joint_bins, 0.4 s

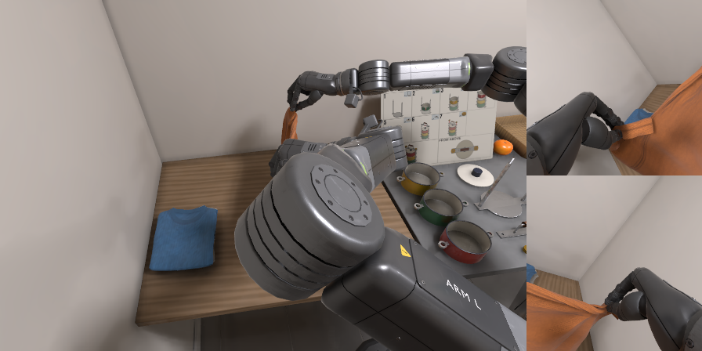R joints 101 30 -99 79 50 -28 53, 695 -61 310, 49 24 -84, 75 38 54, 0, tips 13 40 125, 23 45 124, 6 52 126, -10 43 56, -22 42 51. L joints 129 27 -120 119 56 -92 118, 511 157 311, 39 21 -90, -79 -42 -44, 0, tips 14 -36 125, 25 -47 125, 7 -50 126, -10 -43 56, -22 -41 51. Torso joints 304. Base. Camera 168 475 764, 57 -44 -69, -65 -76 -4

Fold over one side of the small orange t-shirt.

123 112 129 106 127 135 126 0 128 128 128 128 128 128 128 128 128 128 128 128 128 128 128 128 133 118 123 119 139 125 0 128 128 128 128 128 128 128 128 128 128 128 128 128 128 128 127 128 128 128
